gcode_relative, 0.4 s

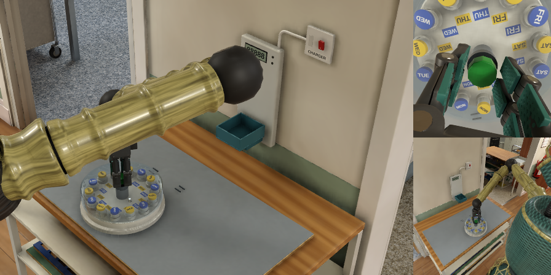R 576 -64 126, 0 0 -100, 63 77 0, 41. Base. Camera -396 -1066 1243, 66 48 -58, 60 -80 2

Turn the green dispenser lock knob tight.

G91 G1 X0.2 Y0.1 Z-0.3 A0.1 B0.0 C43.3 S41.1
